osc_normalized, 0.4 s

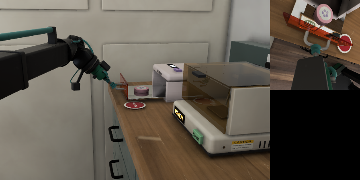R 312 -933 36, -50 -50 -71, -86 22 46, 40. Camera -254 -213 296, 53 -80 -28, -83 -56 1

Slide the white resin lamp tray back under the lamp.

[-0.274, -0.270, 0.000, 0.000, 0.000, 0.000, -1.00]
